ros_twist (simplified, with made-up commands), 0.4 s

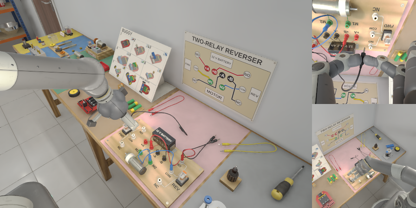R 503 70 1000, 35 -4 -94, 6 100 -2, 1, tips 0 -16 159, 30 102 174, 0 8 160, -30 95 176. Base. Camera 212 -388 1553, 52 54 -66, 70 -72 -3

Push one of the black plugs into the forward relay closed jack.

twist: {linear: {x: -0.084, y: 0.067, z: -0.080}, angular: {x: 0.00, y: -0.12, z: 0.01}}
gripper: {position: 0.000}
thumb: {thumb_x: 0.000, thumb_y: 0.000, thumb_z: 0.000}
index: {index_x: 0.000, index_y: 0.000, index_z: 0.000}
middle: {middle_x: 0.000, middle_y: 0.000, middle_z: 0.000}
ring: {ring_x: 0.000, ring_y: 0.000, ring_z: 0.000}
cmd_vel: {linear: {x: 0.000, y: 0.000}, angular: {z: 0.000}}
